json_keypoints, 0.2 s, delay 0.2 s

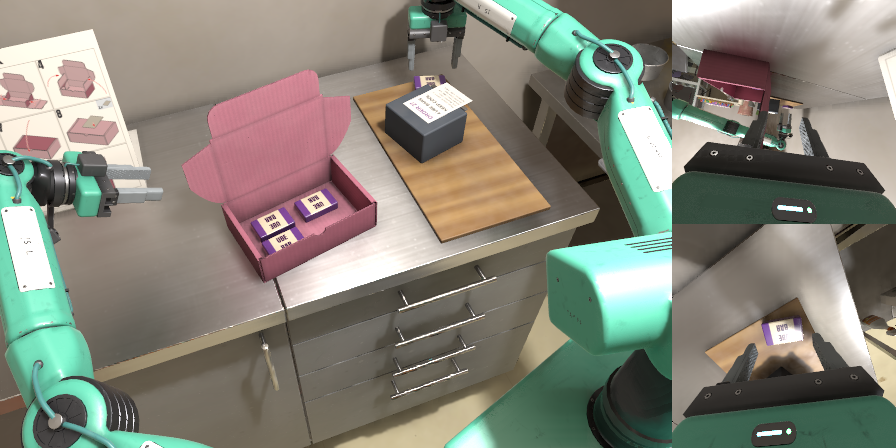R 779 -433 78, 0 -1 -100, -60 -80 1, 81. L 769 215 134, -7 -86 -50, 100 -8 0, 48. Base. Camera 48 333 786, 54 -36 -76, -60 -80 -4
{"right": {"points": [779.5, -431.6, 197.7, 809.4, -392.3, 77.2, 748.8, -473.5, 78.2]}, "left": {"points": [777.5, 319.0, 194.1, 802.3, 212.7, 133.8, 734.8, 218.3, 134.1]}, "base": [0.0, 0.0, 0.000]}

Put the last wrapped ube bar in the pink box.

{"right": {"points": [780.5, -431.2, 152.6, 810.6, -391.7, 32.2, 750.0, -472.9, 33.1]}, "left": {"points": [777.1, 319.0, 194.4, 802.0, 212.7, 134.1, 734.5, 218.3, 134.4]}, "base": [0.0, 0.1, 0.000]}
